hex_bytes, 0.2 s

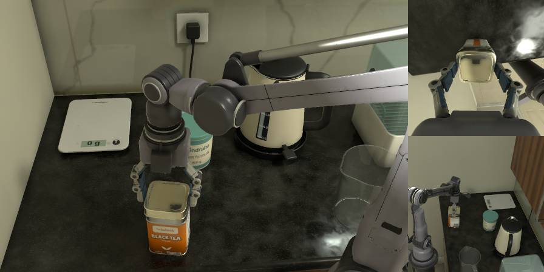R -60 588 545, -2 100 -1, 99 1 -11, 81. Camera 714, 1 63 77, 100 -1 0

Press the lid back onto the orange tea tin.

8078128457ED816802543
